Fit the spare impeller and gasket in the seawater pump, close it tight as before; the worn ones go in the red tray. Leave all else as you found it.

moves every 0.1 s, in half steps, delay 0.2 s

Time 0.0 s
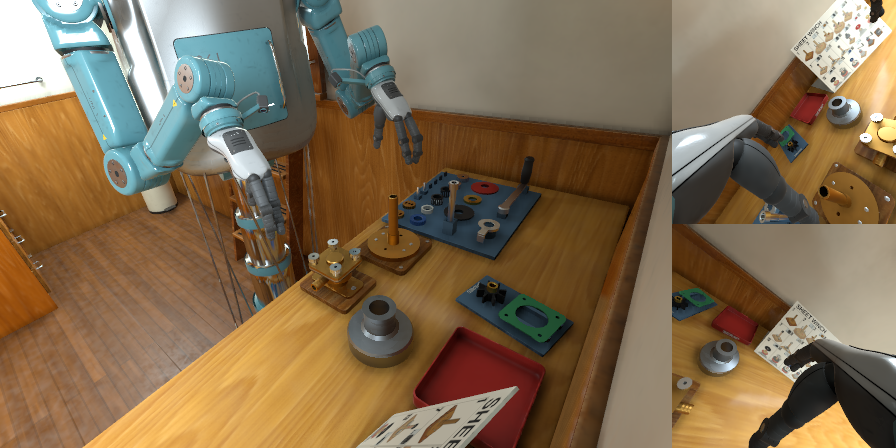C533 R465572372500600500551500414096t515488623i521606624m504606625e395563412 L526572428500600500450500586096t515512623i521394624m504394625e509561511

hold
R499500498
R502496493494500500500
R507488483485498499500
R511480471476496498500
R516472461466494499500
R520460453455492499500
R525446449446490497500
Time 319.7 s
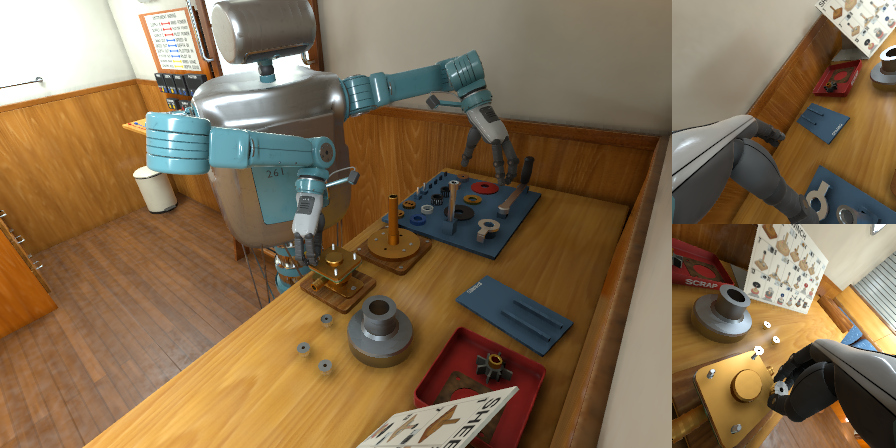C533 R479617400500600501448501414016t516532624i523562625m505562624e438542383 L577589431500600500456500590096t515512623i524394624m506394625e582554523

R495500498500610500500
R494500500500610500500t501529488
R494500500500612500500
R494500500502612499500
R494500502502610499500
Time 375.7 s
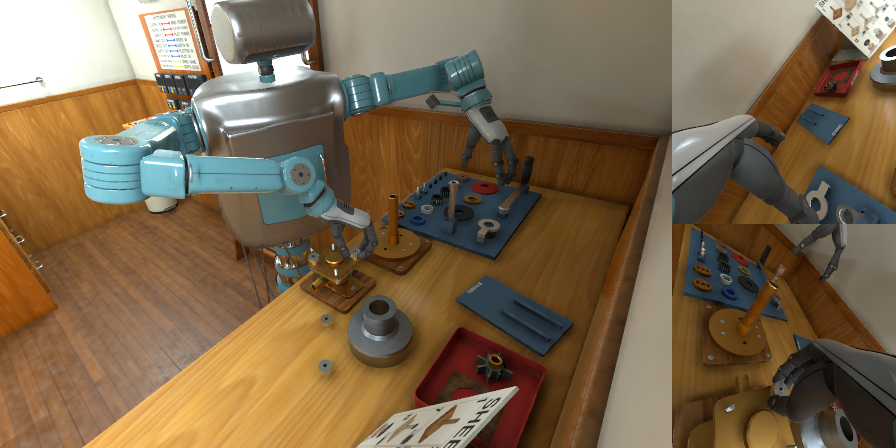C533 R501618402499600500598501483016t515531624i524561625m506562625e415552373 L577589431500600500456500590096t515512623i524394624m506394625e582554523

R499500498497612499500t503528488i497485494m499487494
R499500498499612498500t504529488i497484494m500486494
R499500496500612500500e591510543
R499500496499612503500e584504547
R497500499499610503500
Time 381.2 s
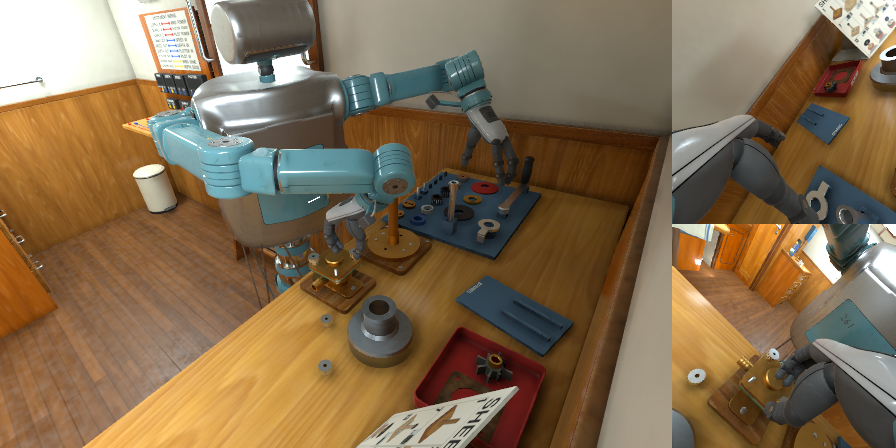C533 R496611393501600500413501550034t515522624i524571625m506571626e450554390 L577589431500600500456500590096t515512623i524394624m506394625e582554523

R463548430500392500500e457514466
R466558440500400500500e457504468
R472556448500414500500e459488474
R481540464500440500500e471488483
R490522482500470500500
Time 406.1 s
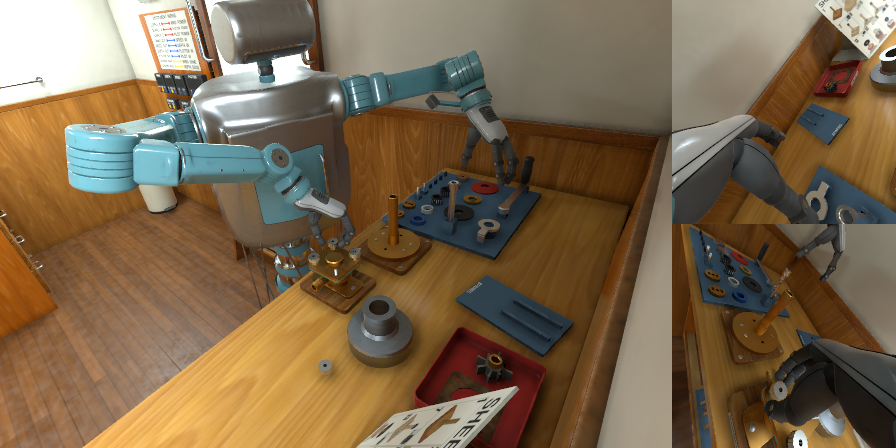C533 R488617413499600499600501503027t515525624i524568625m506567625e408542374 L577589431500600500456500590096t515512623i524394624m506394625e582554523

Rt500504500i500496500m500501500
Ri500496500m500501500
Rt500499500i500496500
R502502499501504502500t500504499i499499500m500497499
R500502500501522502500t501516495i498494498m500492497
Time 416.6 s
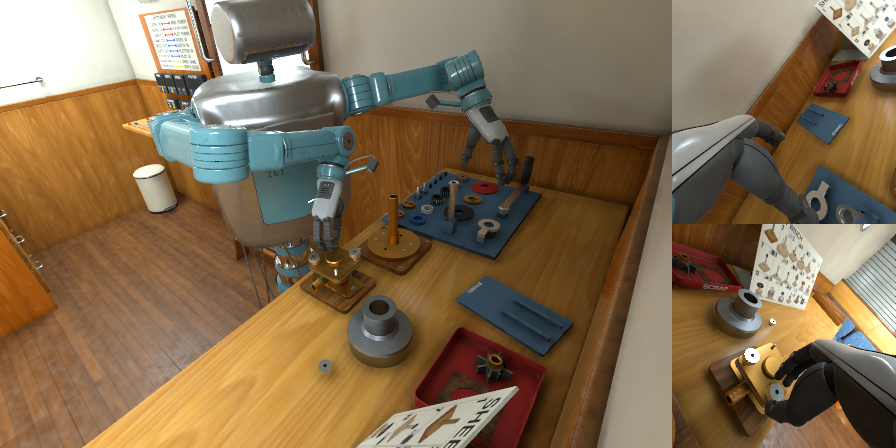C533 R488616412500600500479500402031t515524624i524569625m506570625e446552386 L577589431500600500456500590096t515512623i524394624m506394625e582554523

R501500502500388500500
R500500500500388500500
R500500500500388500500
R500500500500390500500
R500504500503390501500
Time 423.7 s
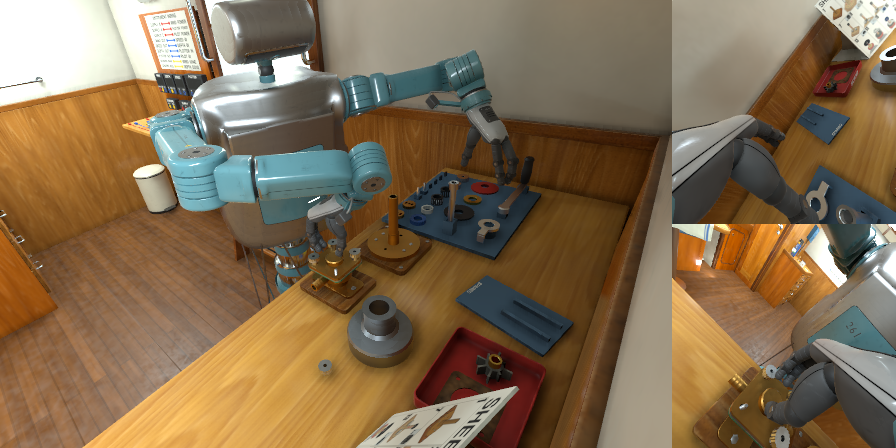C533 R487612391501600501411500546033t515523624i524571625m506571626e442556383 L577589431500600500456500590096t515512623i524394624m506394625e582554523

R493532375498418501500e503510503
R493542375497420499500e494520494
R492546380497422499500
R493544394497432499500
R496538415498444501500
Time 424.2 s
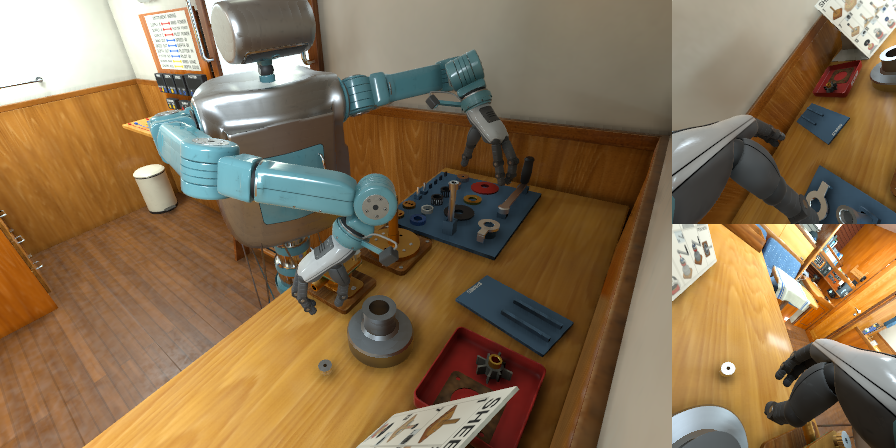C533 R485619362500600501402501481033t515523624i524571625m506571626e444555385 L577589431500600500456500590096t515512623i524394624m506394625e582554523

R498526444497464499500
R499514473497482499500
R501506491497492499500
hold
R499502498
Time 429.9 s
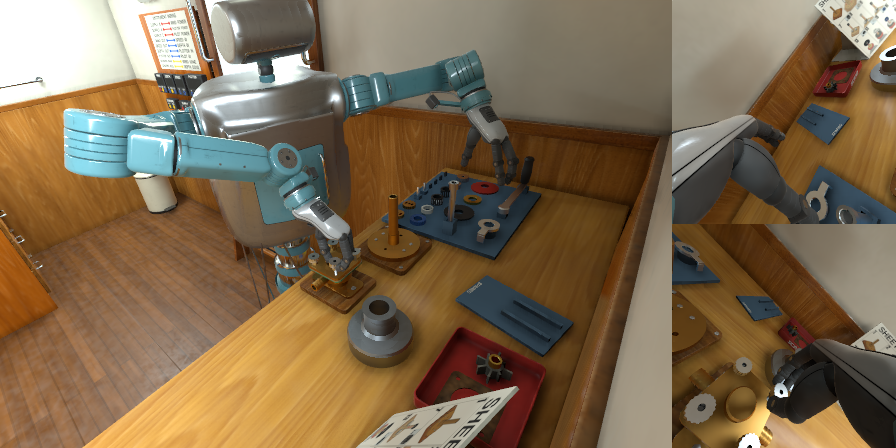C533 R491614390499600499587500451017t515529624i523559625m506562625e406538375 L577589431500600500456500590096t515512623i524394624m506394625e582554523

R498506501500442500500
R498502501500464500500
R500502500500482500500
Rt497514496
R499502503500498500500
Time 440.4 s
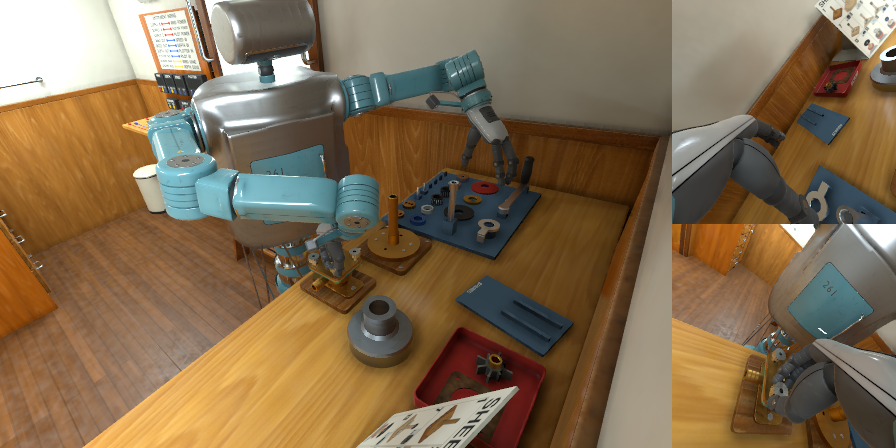C533 R490617390500600499470501595016t515530624i524560625m506561624e435560380 L577589431500600500456500590096t515512623i524394624m506394625e582554523

R501498502499536498500t501499500i500501500m500501500
R500498500499504498500t501499500i500502500
R500496500499464498500t501499500i500503500m500502500
R500492500500422500500t501498500i500504500m500503500
R500490500500396500500t500496500i500507500m500506500
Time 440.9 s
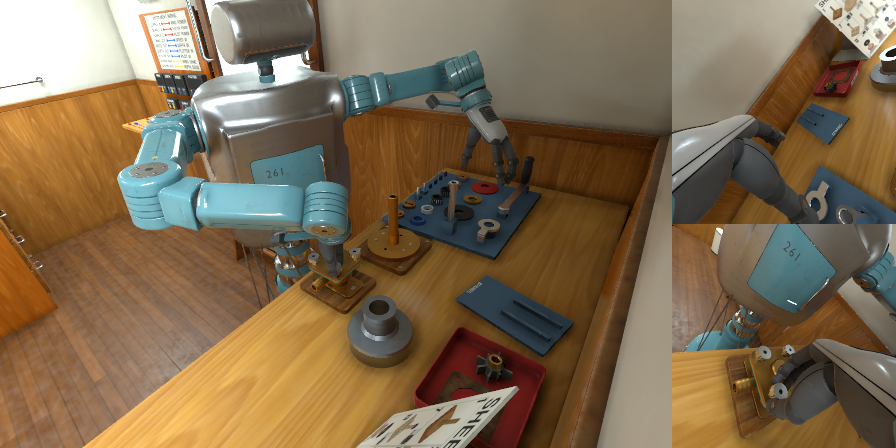C533 R490617390500600500500500600021t515526624i524562625m506563625e425561376 L577589431500600500456500590096t515512623i524394624m506394625e582554523

R500494500500388500500
R499498498500386500500t500498500e571480541
R499500498498386501500
R499500498498388501500t500501500
R500500500498388501500i500501500
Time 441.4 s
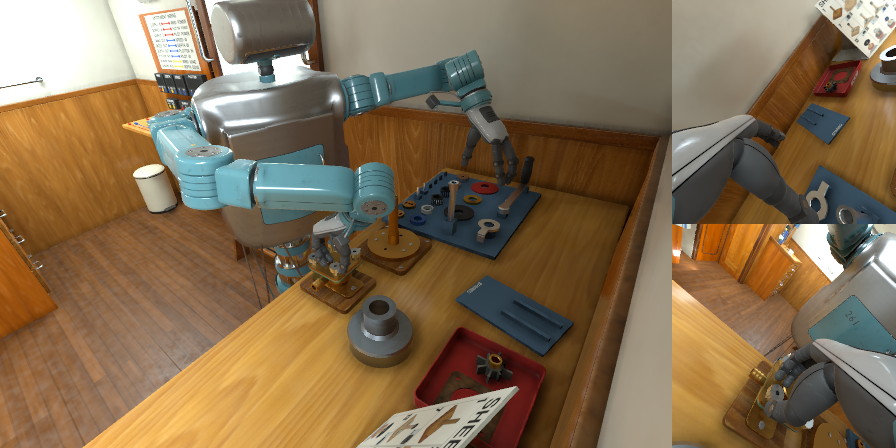C533 R490615390501600501422500562031t515523624i524569625m506569625e442559383 L577589431500600500456500590096t515512623i524394624m506394625e582554523

R501500497500388500500
R499500498500388500500
R500500500500388500500e481486488
R500500500500388500500e472496480
R502500499500390500500
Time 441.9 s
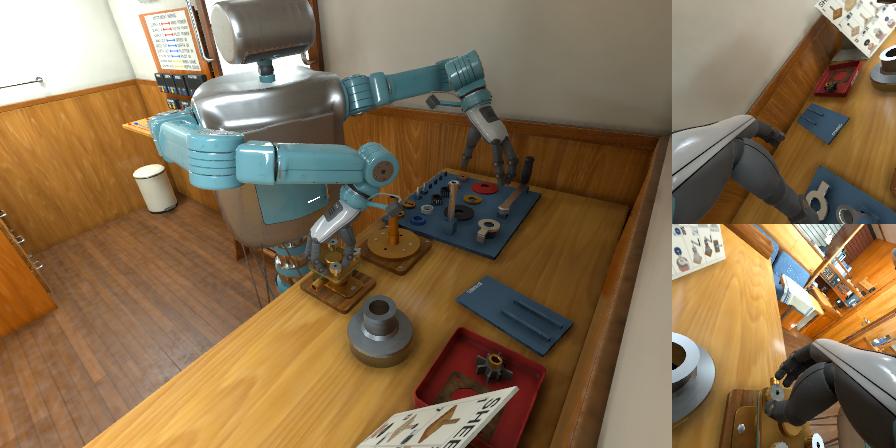C533 R490615390500600500411500455031t515524624i524570625m506569625e445552386 L577589431500600500456500590096t515512623i524394624m506394625e582554523

R502500499500390500500
R500500500500390500500
R500500500500390500500
R500500500501388502500
R501500502501388502500
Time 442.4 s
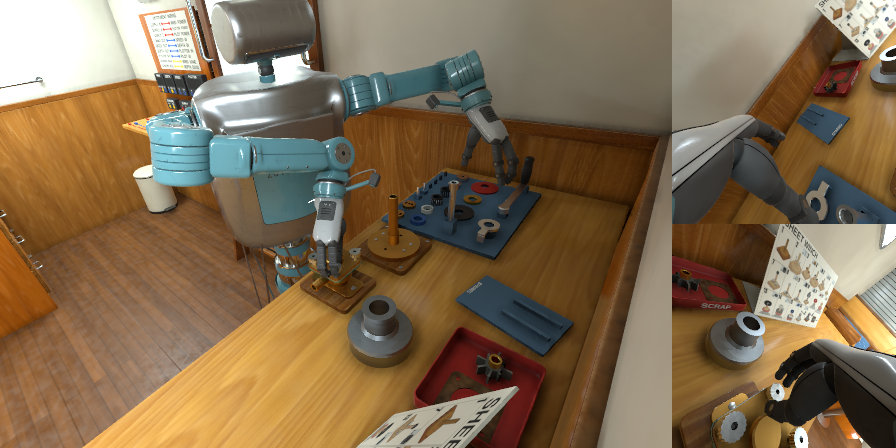C533 R490615389500600500493500400031t515524624i524570625m506569625e432546379 L577589431500600500456500590096t515512623i524394624m506394625e582554523

R501500502502388499500m500501500
R500500500502390499500
R498502501502392499500
R500504500500396500500e427486496
R499506498500404500500t500505500i500497500m500496500
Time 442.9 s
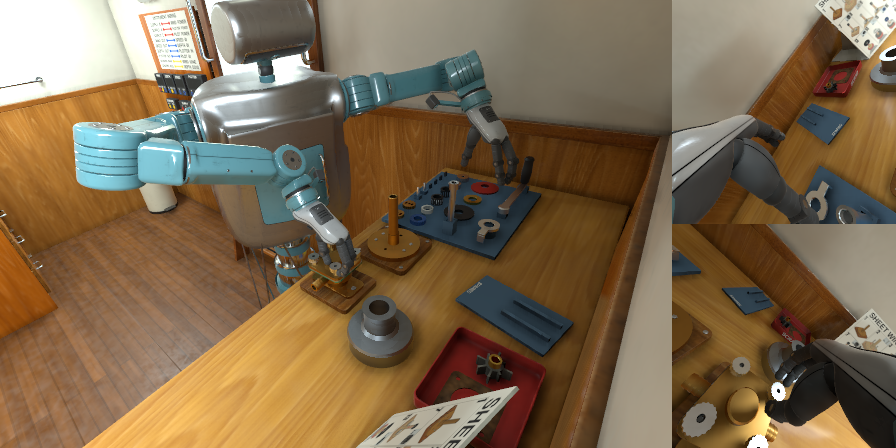C533 R490616390499600500582501443031t515524624i524570625m506570625e408543374 L577589431500600500456500590096t515512623i524394624m506394625e582554523

R501508497502418499500
R503506497502442499500i500497500m500496500
R503502497501472497500t500504500i500497500m500496500
Rt500504500i500497500m500496500
R500500500500500500500t500499500i500497500m500496500
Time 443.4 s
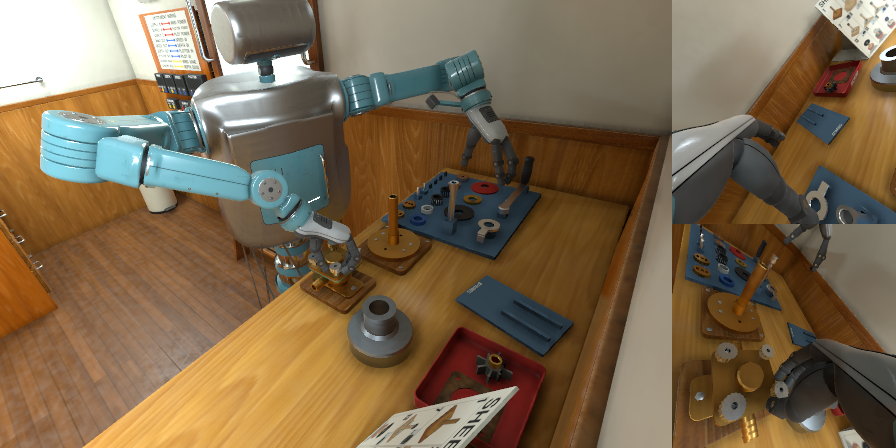C533 R490617390499600500600501501023t516528624i524567625m506566625e402539374 L577589431500600500456500590096t515512623i524394624m506394625e582554523

Ri500496500m500501500
R500500500501510502500m500501500
R498500501501532502500i500496501
R498502501500558500500t500505499i499500500m500498499e504528494
R500502500498582501500t501514497i498495498m500493498
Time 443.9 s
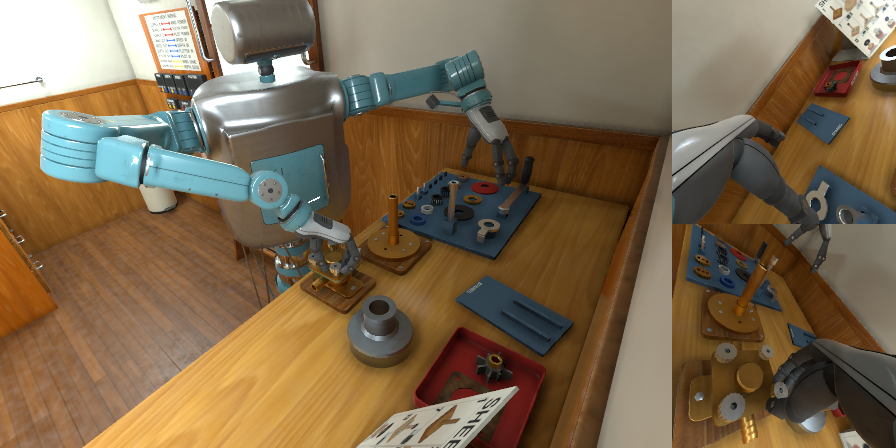C533 R490617390499600500600501496021t516527624i524563625m506565625e402539374 L577589431500600500456500590096t515512623i524394624m506394625e582554523

R501500496500600500500t502523493i498491496m500489496
R501500496499610498500t503529488i498485494m499484493
R501500496497612499500
R499498496498612501500t501529487i497486495m499484493
R496498495500612500500
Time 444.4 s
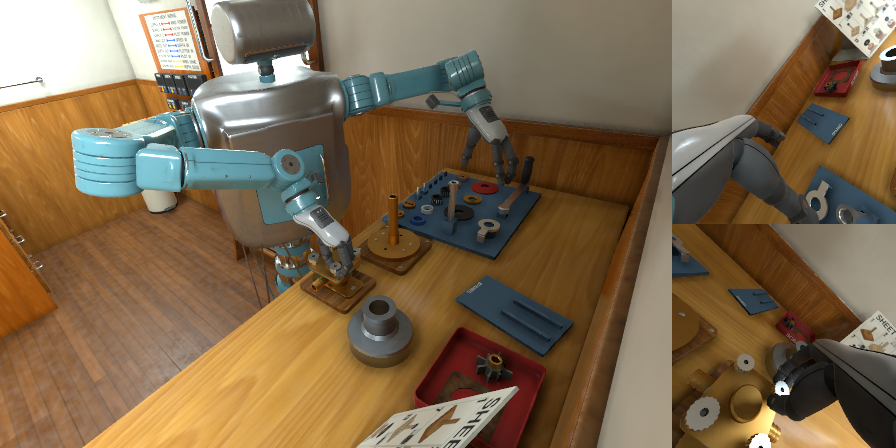C533 R491617390500600501556501417015t517532624i525560624m506563625e416546374 L577589431500600500456500590096t515512623i524394624m506394625e582554523

R496500495498612501500
R495500498499612503500e583494537
R493500498501612502500e577464545
R495498498501612502500
R494498500501612502500e538546519
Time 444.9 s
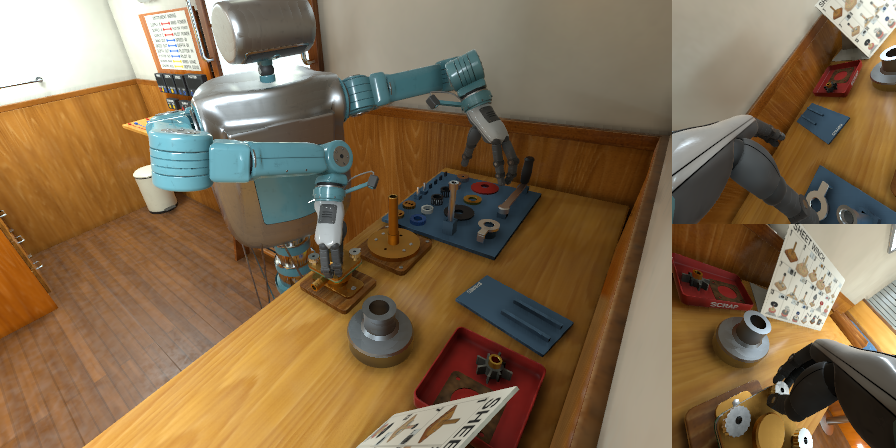C533 R491617390501600501459501409015t517532624i524561625m506563625e439547383 L577589431500600500456500590096t515512623i524394624m506394625e582554523

R494500500501610502500
R492500501501610502500
R492500503500610500500e513518508
R495500504500612500500e505514502
R495498504502612499500
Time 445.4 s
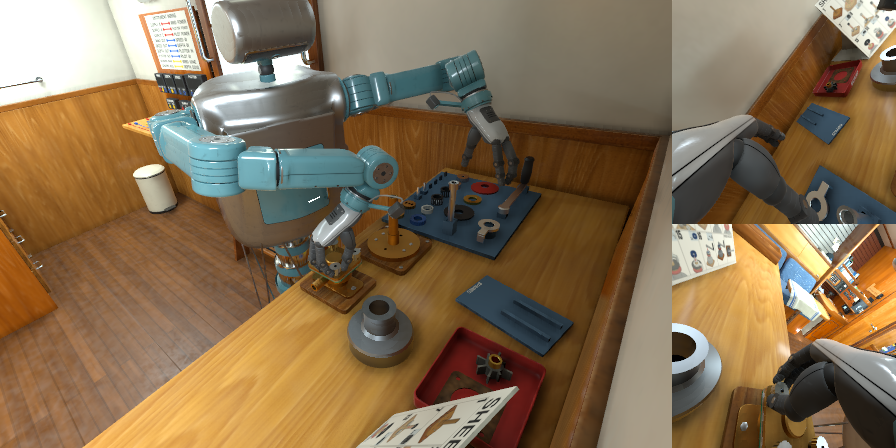C533 R490617389500600500403500477015t517531624i524560625m506562625e447555387 L577589431500600500456500590096t515512623i524394624m506394625e582554523

R498498505502610499500t499530487
R498500505502610499500e464510476
R498500505502612499500
R499500504502612499500
R502498506501612497500i498489496
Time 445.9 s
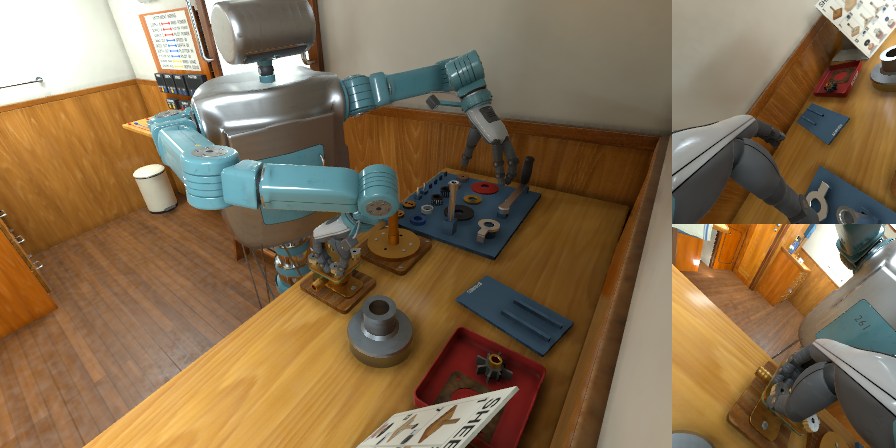C533 R490617389500600499437501578015t516531624i523559624m506562625e441560383 L577589431500600500456500590096t515512623i524394624m506394625e582554523

R502498506501602497500t500519494i499493498m500491497
R501498504501576497500t500503499i500499499m500498499
R503498503502546499500t500499500i500501500m500501500
R503498501502514499500t501499500i500502500
R502496499501478497500t501500500i500502500m500502500
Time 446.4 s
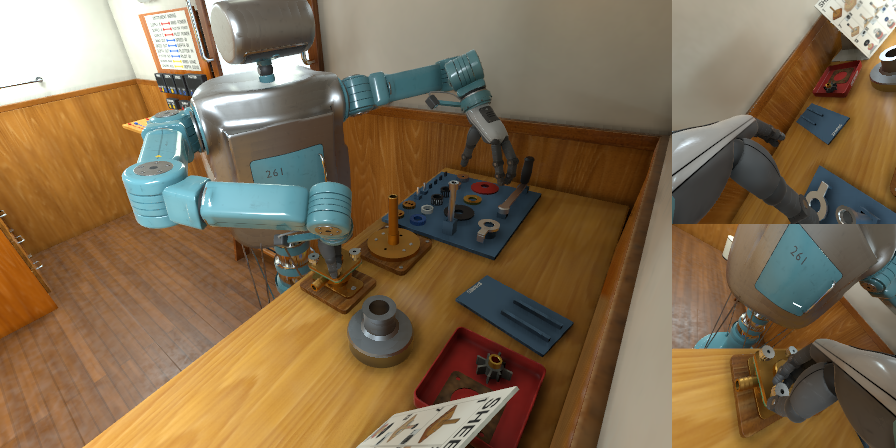C533 R490617390499600499509501600019t515528624i524560624m506563625e423560375 L577589431500600500456500590096t515512623i524394624m506394625e582554523

R500492500499434498500t501499500i500503500m500503500
R500490500500402500500t500495499i500506500m500506500
R502492499500388500500t499495499i500507500
R500498500500386500500t499497500i500505501
R499500498498388501500t499500500e559480537
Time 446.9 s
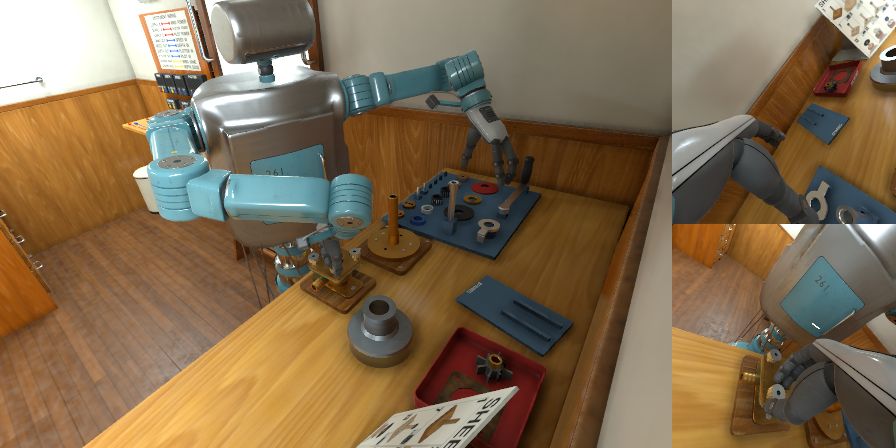C533 R490616390501600500459500591027t516525624i524565625m506568625e433560379 L577589431500600500456500590096t515512623i524394624m506394625e582554523

R499500498498388501500
R499498498498388501500i500501500
R499498498498388501500
R499500498500388500500
R500500500501388502500e487484492
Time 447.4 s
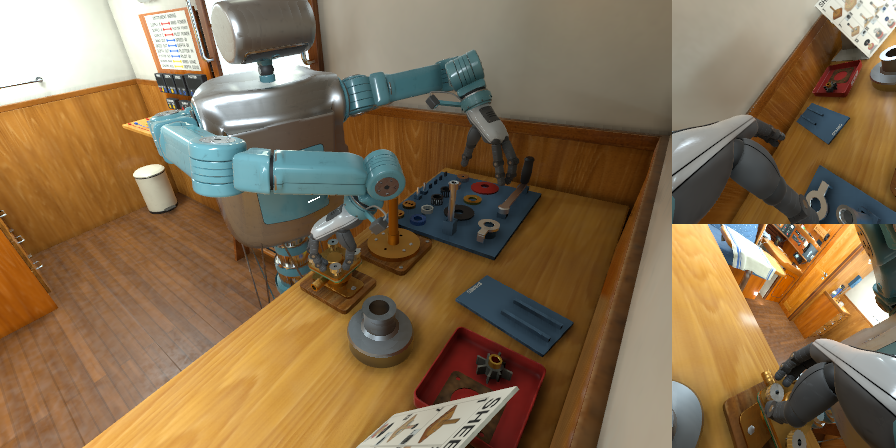C533 R490616390501600500401501511032t515523624i524570626m506570625e447556387 L577589431500600500456500590096t515512623i524394624m506394625e582554523

R502500499500388500500e475494483
R502500499500390500500
R500500500500390500500
R500500500500388500500
R500500500500388500500
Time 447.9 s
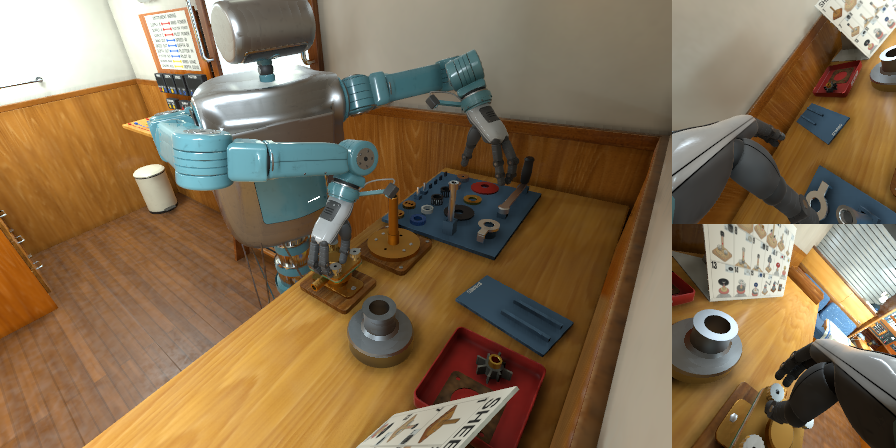C533 R490616390500600500440500420032t515523624i524570625m506570625e442551384 L577589431500600500456500590096t515512623i524394624m506394625e582554523

R500500500500390500500
R501500502500390500500
R501500502501388502500
R500500500501388502500
R500502500502390499500
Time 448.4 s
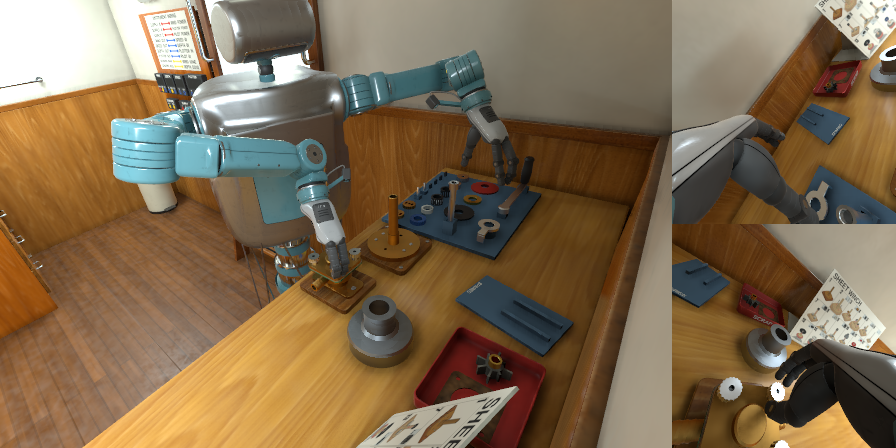C533 R490616390499600500547500412032t515523624i524570625m506570625e420543376 L577589431500600500456500590096t515512623i524394624m506394625e582554523

R500504500502394499500
R498506501502402499500t500502500i500496500m500497500
R499508498502416499500t500504500i500495500m500495500
R501506497502434499500i500495500
R503502497499462498500t500503501i500494500m500495500e501482504
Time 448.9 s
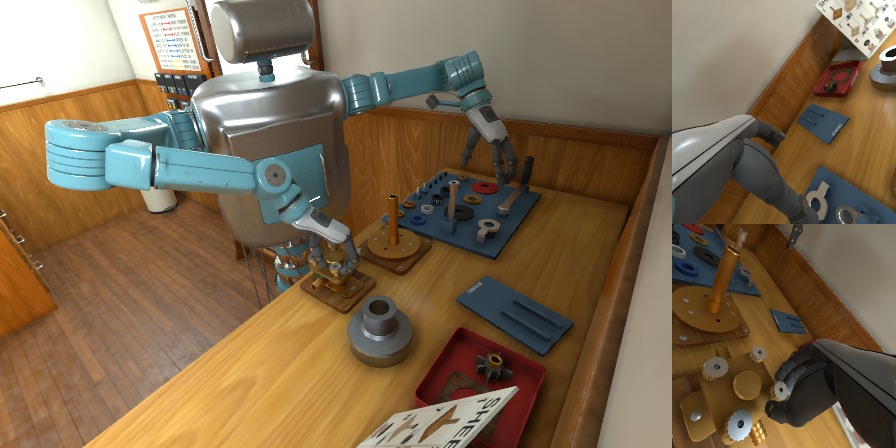C533 R490617390499600500598501478029t515524624i524568626m506568625e403542374 L577589431500600500456500590096t515512623i524394624m506394625e582554523

Rt500503501i500495500m500501500
Rt500503500i500494500m500502500
Ri500499500
R500502500501506502500t500509497i499495498m500494498
R500502500501524502500t501514496i498492497m500491498
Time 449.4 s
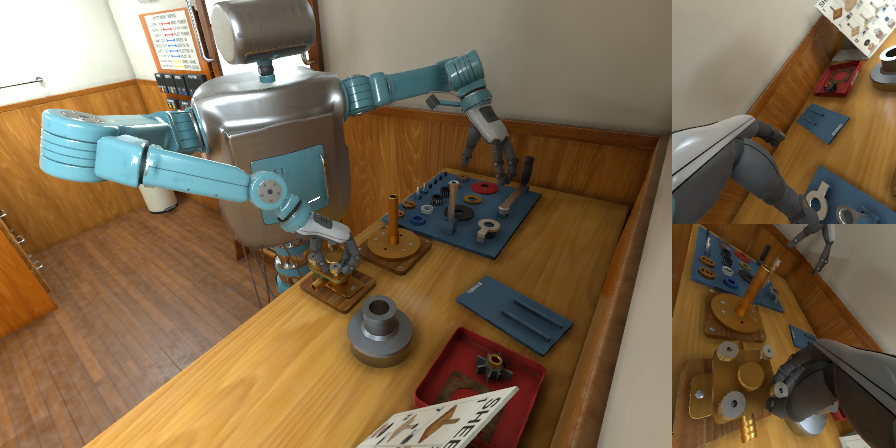C533 R490617390500600499600500502021t516528625i524562626m506567625e402538375 L577589431500600500456500590096t515512623i524394624m506394625e582554523

R500502500501548502500t501515496i498491497m500492498
R499500498500576500500t502516495i498491497m499493497e510534492
R499500498499598498500t502520493i498489496m499490496
R499500496499608498500t503523491i498487495m499489495
R501500496500610500500t502525491i498486495m499487495
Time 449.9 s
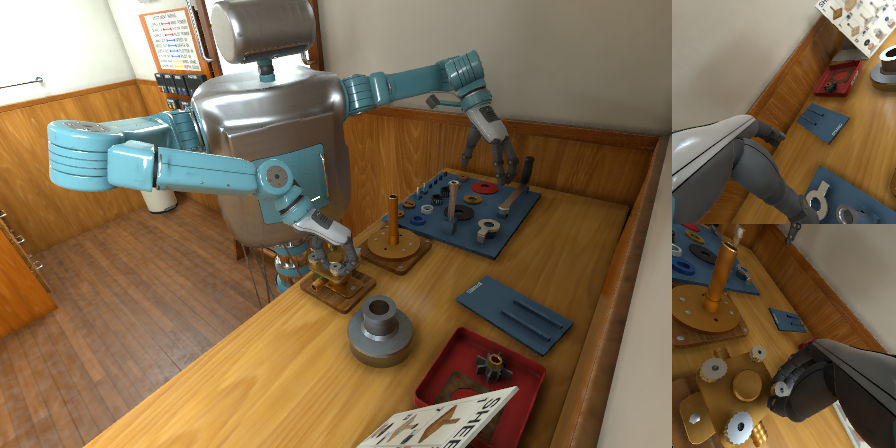C533 R490617390499600500587501451016t516531624i524561625m506564625e406544373 L577589431500600500456500590096t515512623i524394624m506394625e582553523

R499500496500612500500t502528489i497484494m499486494e599508519
R497500497498612501500t502529488
R497500497499612503500
R495500498499612503500e583512533
R495500498499610503500e578482541
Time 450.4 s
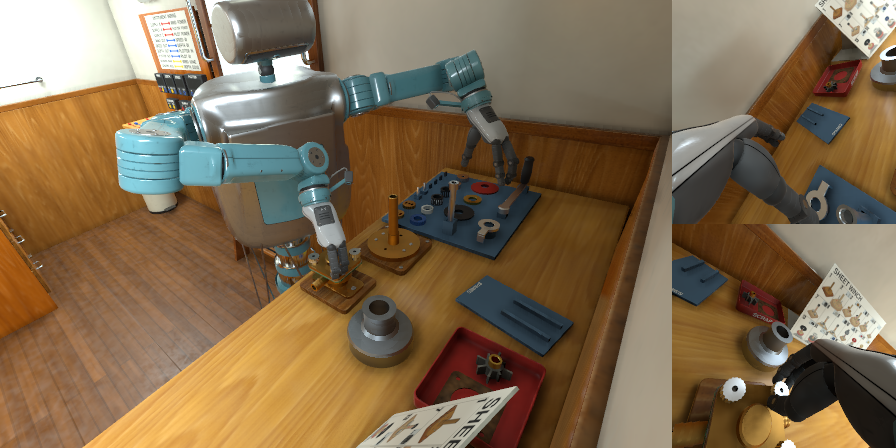C533 R491617390500600501515501401015t516531624i524560625m505563624e425547376 L577589431500600500456500590096t515512623i524394624m506394625e582554523

R496500499498610501500e564484539
R496500499498612501500e544536523
R494500500500612500500
R494500500503610501500
R494500502501610502500e515520512
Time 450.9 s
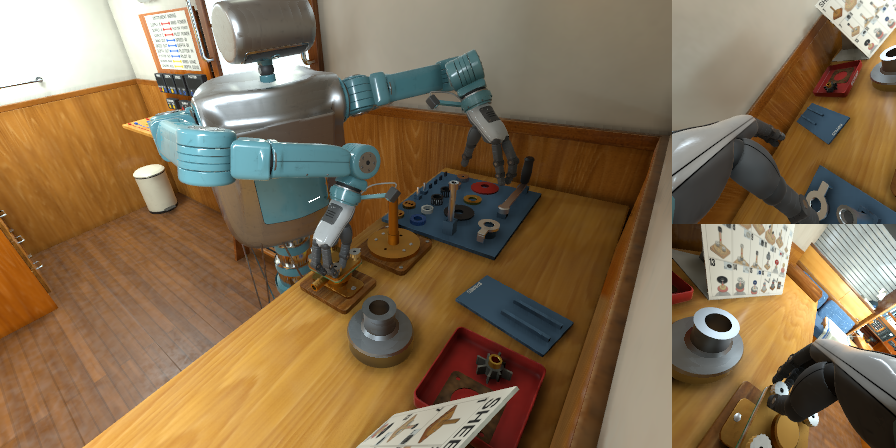C533 R491617389501600500417501444015t516531624i524560625m505562624e445553386 L577589431500600500456500590096t515512623i524394624m506394625e582554523

R495500504500610500500
R495500504500610500500
R495500504502610499500
R498500505502612499500e467510478
R498500505502612499500
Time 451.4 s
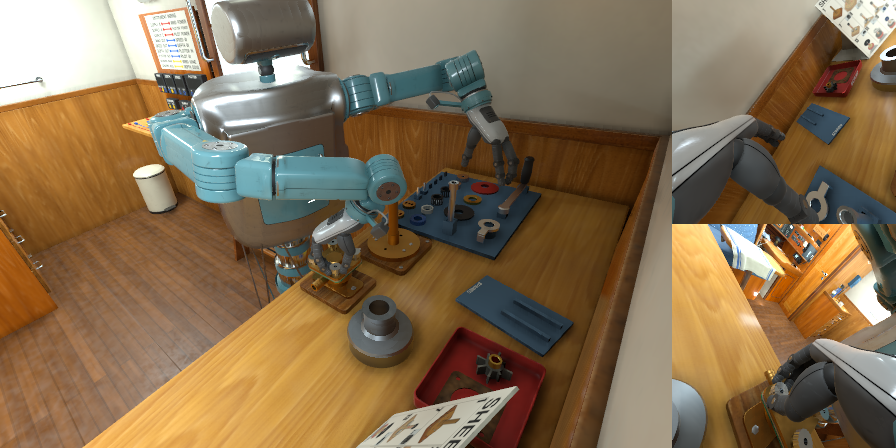C533 R490617389500600500409500541015t517531624i524559625m505562624e446559386 L577589431500600500456500590096t515512623i524394624m506394625e582554523

R499500504499610498500
R499500504499610498500
R501500504502608499500t500523491i498490496m500491496
R501500504504586499500t500508498i499497499m500497499
R501500502501556497500t501500500i500501500m500501500
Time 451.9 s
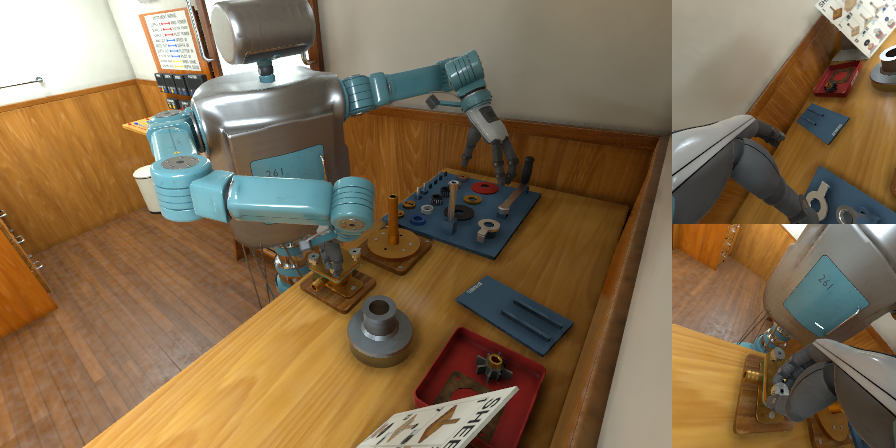C533 R490618390499600499486501599015t516530624i524559625m505562624e429561377 L577589431500600500456500590096t515512623i524394624m506394625e582554523

R503498501499522498500t501499500i500502500m500501500
R502496499499490498500t501499500i500502500m500502500
R500492500501446497500t501499500i500502500m500502500
R500490500500410500500t500496499i500507500m500506500
R502494499500392500500t499495499i500508500m501505500
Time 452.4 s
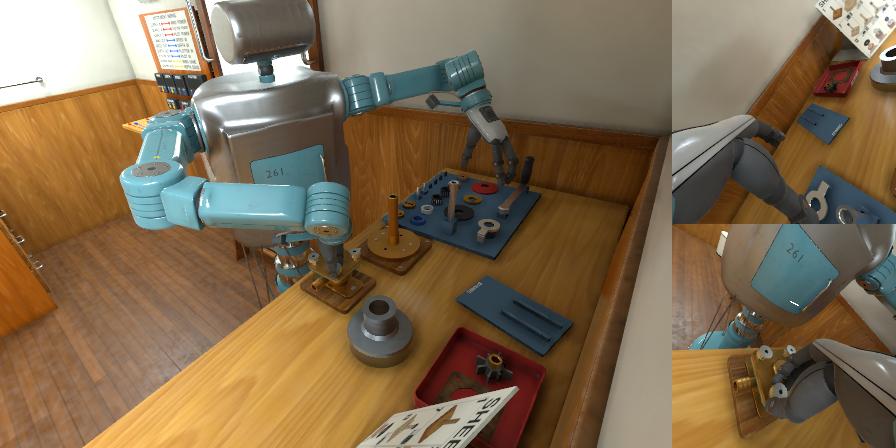C533 R490617390501600500493500600022t516527625i524562625m505564625e426561376 L577589431500600500456500590096t515512623i524394624m506394625e582554523

R500498500500386500500t499497499
R497500499500386500500t499499500e566480539
R499498498498386501500t499501501m500501501
R501498497498388501500
R501500497498388501500m500501500
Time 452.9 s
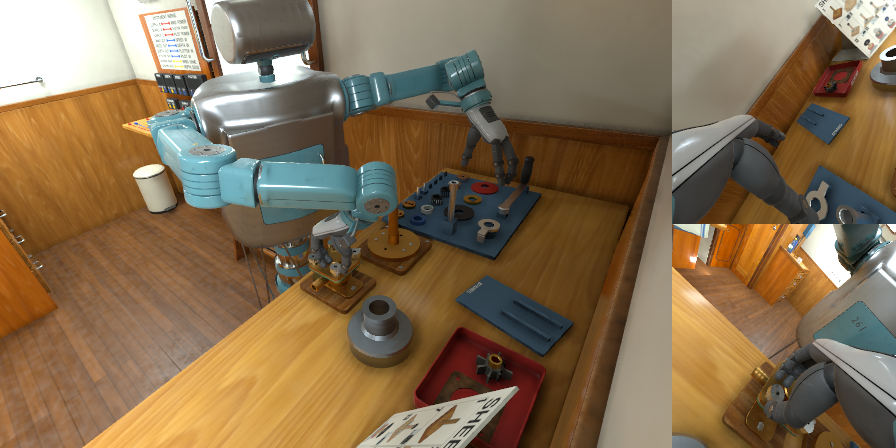C533 R490616390501600501412500547032t515523624i524570625m506569625e445557386 L577589431500600500456500590096t515512623i524394624m506394625e582554523

R499500498500388500500
R500500500500388500500e489480493
R500500500500390500500e477498483
R502500499500390500500
R502500499500390500500
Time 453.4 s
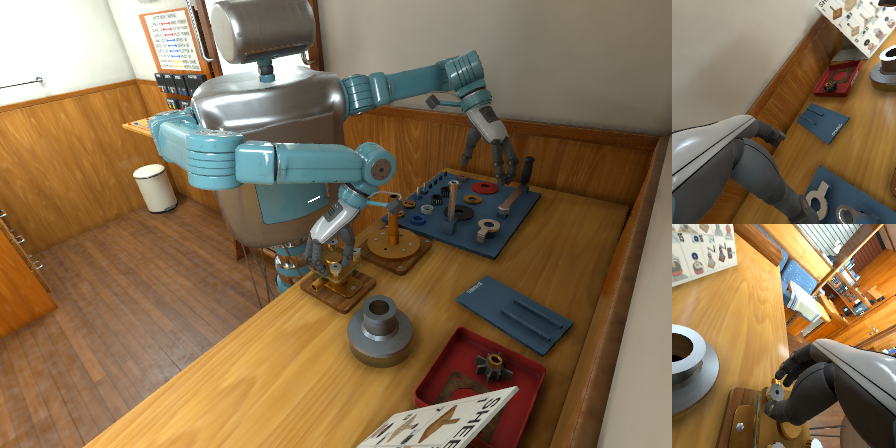C533 R490616390500600500415500448031t515524625i524570625m506570625e445553386 L577589431500600500456500590096t515512623i524394624m506394625e582554523

R500500500500388500500
R500500500500388500500
R500500500500390500500
R501500502500390500500
R499500503501388502500
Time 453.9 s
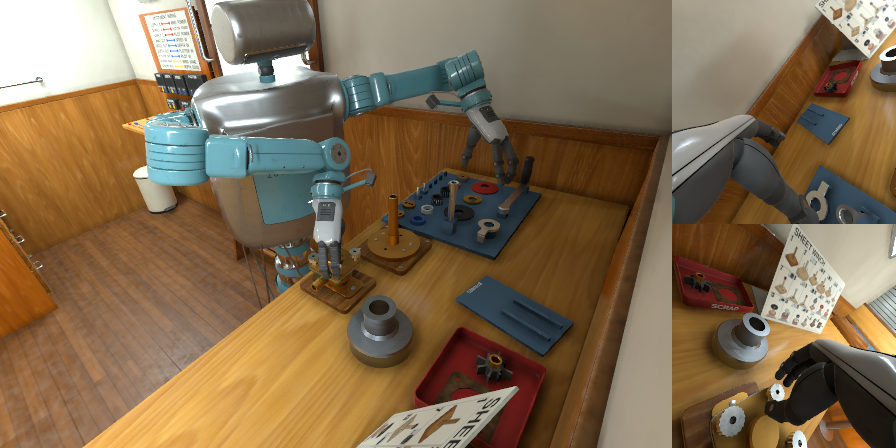C533 R490616389500600500491500400031t515524625i524570625m506570625e435547380 L577589431500600500456500590096t515512623i524394624m506394625e582554523

R498500501501388502500
R500500500502390499500
R500502500502392499500
R500506500502394499500t500503499i500499500m500499500e436486499
R499508498502408499500t500506499i500496500m500496500
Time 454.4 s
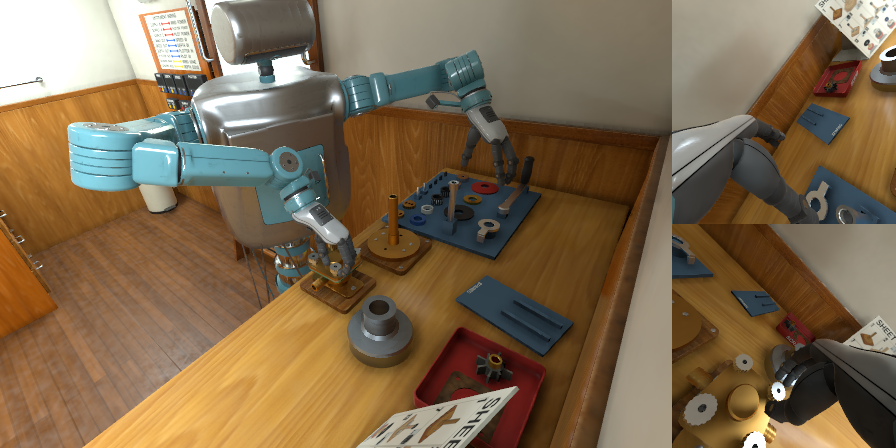C533 R490616390499600500586501449031t515524625i524570625m506570625e406543374 L577589431500600500456500590096t515512623i524394624m506394625e582554523

R501506497502428499500t500505500
R503504497501458497500i500496500m500496500
R503502497499484498500t500503500i500496500m500496500
Rt500499500i500496500m500496500
Ri500496500m500496500
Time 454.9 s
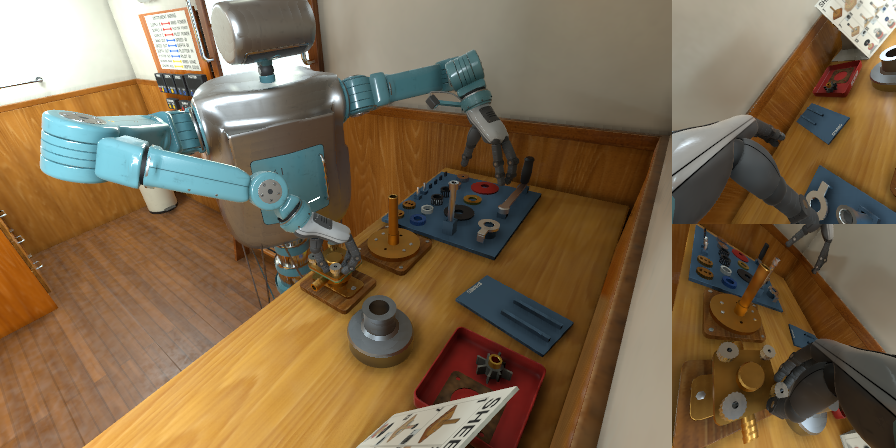C533 R490618390500600500600500502022t515528625i524565625m506565625e402539374 L577589431500600500456500590096t515512623i524394624m506394625e582554523

R502500499500502500500t500500499i499500500m501500500
R500500500501520502500t501512497i499496499m500496498
R498502501501544502500t502524493i498491497m500491496
R500502500500572500500t503531488i498485494m499485493
R501500497500594500500
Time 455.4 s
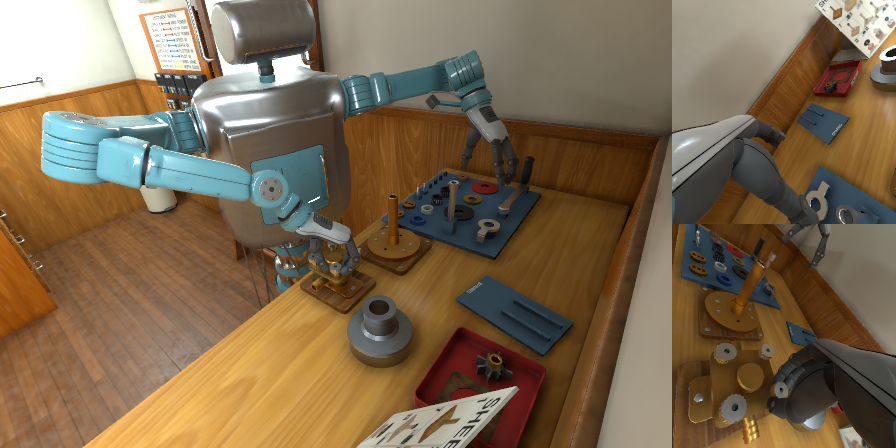C533 R490618390499600500599501487018t515531624i524562625m506564625e403540374 L577589431500600500456500590096t515512623i524394624m506394625e582554523

R501500497499606498500t503529488i498485494m499484493
R501500496499610498500i497486495
R499500496500612500500
R499500496498612501500
R497500497498612501500
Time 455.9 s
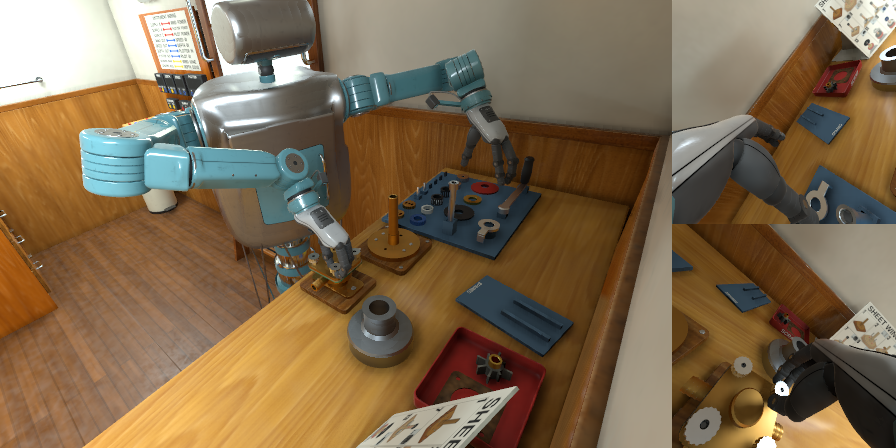C533 R491618390500600501557501418016t516531624i524561625m506563625e414546374 L577589431500600500456500590096t515512623i524394624m506394625e582554523

R495500498499612503500e583514531
R495500498501610502500e580480542
R495500498498610501500e570472544
R496498499498612501500e550524527
R496500499500612500500e532564512
